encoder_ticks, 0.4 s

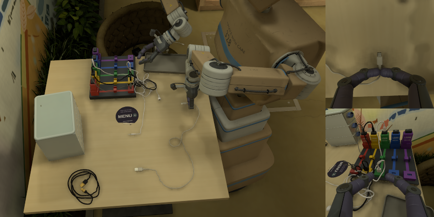R joints 85 47 -124 140 26 -88 -173, 434 -228 103, 83 0 -55, -11 -98 -17, 23, tips 0 -20 147, 0 20 147. L joints 105 -9 -111 103 -65 6 -85, 292 25 21, -1 0 -100, -26 -96 0, 0, tips 0 8 130, 0 -7 132. Torso joints 398. Base. Camera 685 729 1124, -20 -53 -82, -94 34 1
3014,2587,638,3642,2347,1049,84,23,0,-20,147,0,20,147,3237,1950,784,3217,1306,2118,1085,0,0,8,130,0,-7,132,398,0,0,2048

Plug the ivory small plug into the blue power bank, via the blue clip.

3014,2587,638,3642,2349,1049,82,23,0,-20,147,0,20,147,3193,1914,778,3098,1291,2121,1211,0,0,-3,122,0,13,117,398,0,0,2048
